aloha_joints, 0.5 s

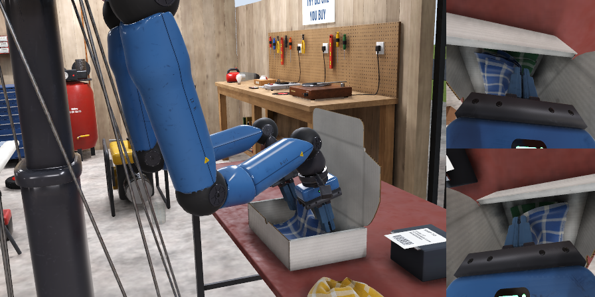R joints -28 9 94 -6 -87 -63, 505 -18 74, 28 3 -96, -96 -1 -28, 4. L joints -1 -1 104 14 -86 -85, 491 151 73, 28 -25 -93, 96 8 27, 6. Torso joints 725. Base. Camera -7 -1003 527, 25 94 -22, 96 -26 -5
[-0.024, -0.018, 1.812, 0.247, -1.496, -1.480, 0.07, -0.485, 0.153, 1.636, -0.102, -1.525, -1.106, 0.04, 0.725, 0.000, 0.000, 0.000]

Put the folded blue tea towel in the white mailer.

[-0.027, 0.030, 1.686, 0.241, -1.417, -1.496, 0.25, -0.460, 0.207, 1.480, -0.096, -1.420, -1.121, 0.25, 0.725, 0.000, 0.000, 0.000]
